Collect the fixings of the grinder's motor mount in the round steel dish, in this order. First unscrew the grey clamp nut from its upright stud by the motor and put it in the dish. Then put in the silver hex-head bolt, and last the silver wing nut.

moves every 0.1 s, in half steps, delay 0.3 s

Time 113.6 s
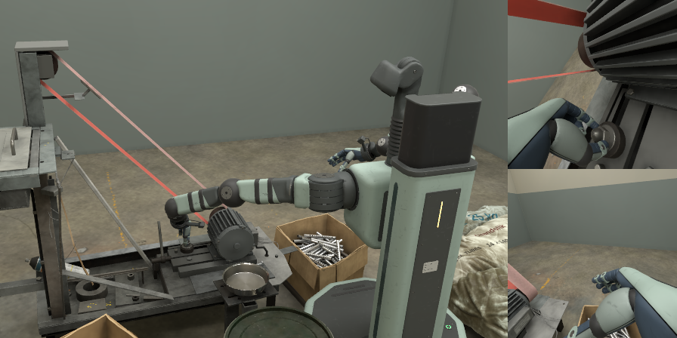C524 R576702704426565483478501598080t513490603i518589604m503590605r489590602e673629683 L443772683508600501502500400009t512476604i514445605m505463560r491466553e486692627

L501498492511422485500
L503498493505422494500m500500498r500499498
L505498494500422500500m500500498r500499498
L507496494496424505500
L509496495494422504500
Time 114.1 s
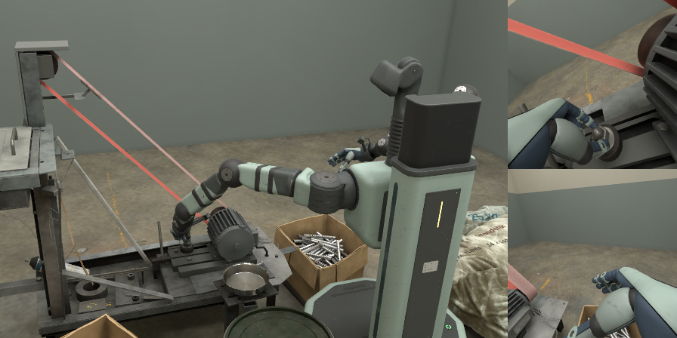C524 R576702704426565483478501598080t513490603i518589604m503590605r489590602e673629683 L443771683525593527573500432009t513475604i513445605m505463555r491466550e486673632

L507496494497422501500m500499499r500499499
L507496494504424502500
R503498499 L507496494514434502500
L507496494521448503500
L505496494514470502500
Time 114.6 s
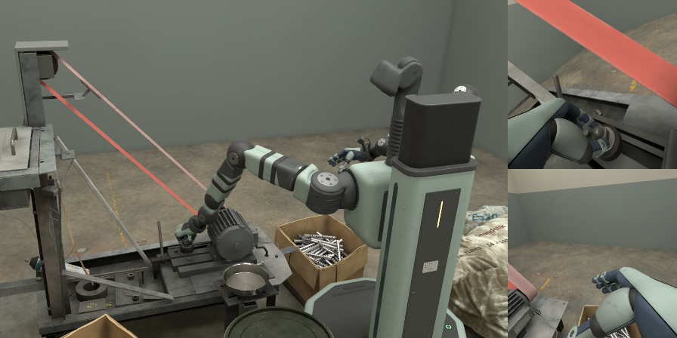C524 R576702704426565483478501598080t513490603i518589604m503590605r489590602e673629683 L443771683504594534599500488009t514475604i512444605m505463554r491465548e492666639

hold
L502496496502498501500t499485495i503519493r500499499
hold
hold
L502498496498500499500t500489497i503515496
